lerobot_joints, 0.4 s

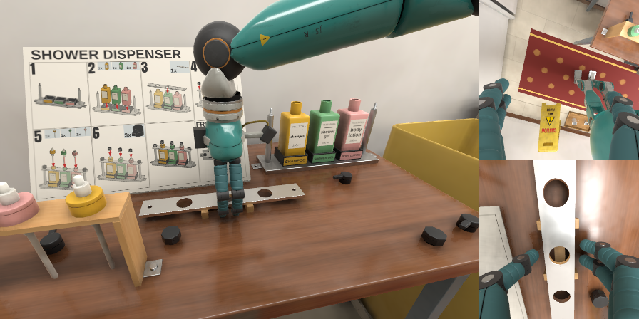R joints 79 49 -80 90 -98 75 73, 491 -167 24, 1 0 -100, -96 27 -1, 54, tips 0 -36 146, 12 35 147, -12 35 147. L joints 65 93 -21 111 -69 115 -47, 343 380 352, 0 0 -100, 0 -100 0, 126, tips 0 75 145, 12 -74 147, -12 -74 147. Torso joints 480. Base. Head -27 27. Camera 190 -42 264, 79 -40 -45, -45 -89 0
{"right_j1.pos": 79.0, "right_j2.pos": 49.2, "right_j3.pos": -80.1, "right_j4.pos": 89.6, "right_j5.pos": -97.8, "right_j6.pos": 74.6, "right_j7.pos": 73.3, "right_grip.pos": 43, "right_thumb_x.pos": 0.0, "right_thumb_y.pos": -36.3, "right_thumb_z.pos": 145.8, "right_index_x.pos": 11.5, "right_index_y.pos": 35.5, "right_index_z.pos": 146.9, "right_middle_x.pos": -11.5, "right_middle_y.pos": 35.1, "right_middle_z.pos": 146.9, "left_j1.pos": 64.8, "left_j2.pos": 93.1, "left_j3.pos": -21.1, "left_j4.pos": 111.1, "left_j5.pos": -68.6, "left_j6.pos": 115.5, "left_j7.pos": -47.1, "left_grip.pos": 100, "left_thumb_x.pos": 0.0, "left_thumb_y.pos": 75.1, "left_thumb_z.pos": 145.4, "left_index_x.pos": 11.5, "left_index_y.pos": -74.1, "left_index_z.pos": 146.5, "left_middle_x.pos": -11.5, "left_middle_y.pos": -74.1, "left_middle_z.pos": 146.5, "t1.pos": 480.1, "forward.pos": 0.0, "left.pos": 0.0, "turn_left.pos": 0.0, "pan.pos": -27.0, "tilt.pos": 27.0}

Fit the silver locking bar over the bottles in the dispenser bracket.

{"right_j1.pos": 79.1, "right_j2.pos": 49.2, "right_j3.pos": -80.1, "right_j4.pos": 89.6, "right_j5.pos": -97.8, "right_j6.pos": 74.7, "right_j7.pos": 73.4, "right_grip.pos": 17, "right_thumb_x.pos": 0.0, "right_thumb_y.pos": -18.0, "right_thumb_z.pos": 142.9, "right_index_x.pos": 11.5, "right_index_y.pos": 20.2, "right_index_z.pos": 145.1, "right_middle_x.pos": -11.5, "right_middle_y.pos": 19.0, "right_middle_z.pos": 145.1, "left_j1.pos": 64.8, "left_j2.pos": 93.1, "left_j3.pos": -21.1, "left_j4.pos": 111.1, "left_j5.pos": -68.6, "left_j6.pos": 115.5, "left_j7.pos": -47.1, "left_grip.pos": 100, "left_thumb_x.pos": 0.0, "left_thumb_y.pos": 75.1, "left_thumb_z.pos": 145.5, "left_index_x.pos": 11.5, "left_index_y.pos": -74.1, "left_index_z.pos": 146.5, "left_middle_x.pos": -11.5, "left_middle_y.pos": -74.1, "left_middle_z.pos": 146.5, "t1.pos": 480.1, "forward.pos": 0.0, "left.pos": 0.0, "turn_left.pos": 0.0, "pan.pos": -27.0, "tilt.pos": 27.0}
